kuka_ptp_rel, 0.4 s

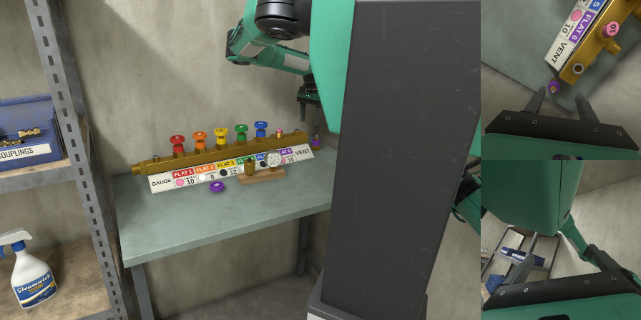R joints -39 1 -19 121 116 -88 50, 158 25 331, -13 79 60, 90 -16 41, 110. L joints 65 42 -85 65 78 -72 9, 683 378 137, 0 -1 -100, 25 97 -1, 60. Torso joints 882. Base. Camera -581 -15 609, 77 45 -45, 49 -87 -2

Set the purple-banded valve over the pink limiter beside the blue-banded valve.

R: PTP_REL {A1 -0.06, A2 -0.02, A3 -0.07, A4 0.02, A5 -0.09, A6 0.01, A7 -0.07}
L: PTP_REL {A1 -1.83, A2 -7.37, A3 0.17, A4 -11.08, A5 0.03, A6 2.58, A7 -12.21}
